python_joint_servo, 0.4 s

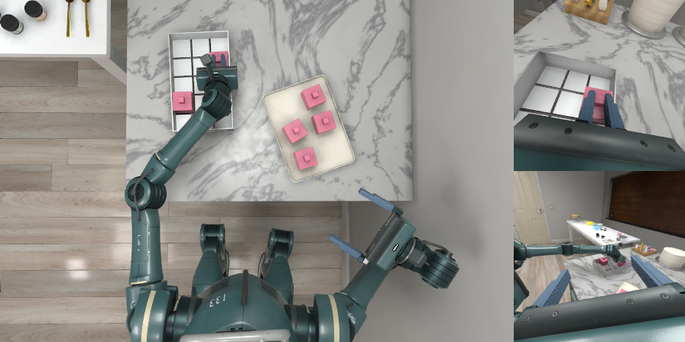R joints 53 37 20 126 105 -92 168, 351 -208 341, 44 89 -14, 87 -39 30, 110. L joints 80 13 -69 54 -148 64 52, 759 132 67, 77 10 -63, 13 -99 1, 17. Torso joints 249. Base. Camera 407 13 1095, 3 -2 -100, 8 -100 2
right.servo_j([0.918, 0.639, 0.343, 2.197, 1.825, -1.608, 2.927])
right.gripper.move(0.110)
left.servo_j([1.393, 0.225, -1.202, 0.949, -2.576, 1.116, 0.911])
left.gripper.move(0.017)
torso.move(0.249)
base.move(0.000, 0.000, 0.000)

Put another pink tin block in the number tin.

left.servo_j([1.391, 0.223, -1.203, 0.948, -2.577, 1.114, 0.912])
left.gripper.move(0.011)
